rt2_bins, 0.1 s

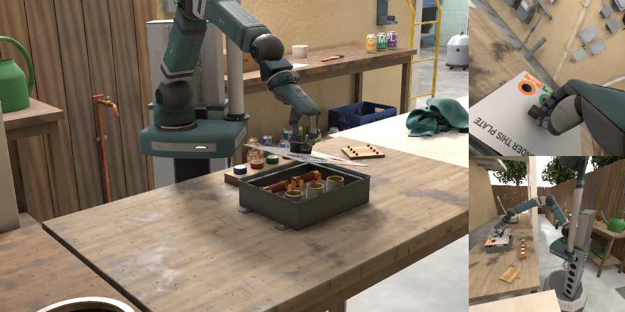R 525 451 136, 11 -4 -99, 62 78 4, 7, tips 16 34 124, 21 56 125, 6 56 125. Base. Camera 1771 571 511, -93 -21 -30, -21 98 -3

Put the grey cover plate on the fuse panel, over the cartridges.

0 128 128 122 128 128 128 255 128 128 128 128 128 128 128 128 128 128 128 128
